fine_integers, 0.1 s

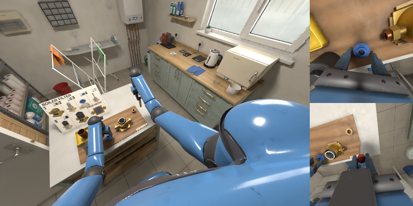R 682 -163 256, 0 0 -100, 9 -100 0, 25. L 575 177 63, 0 0 -100, -35 -94 0, 60. Base. Camera 101 -33 874, 59 -27 -76, -42 -91 0
68208,-16251,25572,31377,1379,7,2507,57487,17693,6266,-30898,5610,-53,5982,0,0,0

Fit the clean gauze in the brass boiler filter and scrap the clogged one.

68185,-16237,25661,31376,1379,14,37,57438,17667,5923,-30892,5623,-57,5982,-7,14,2
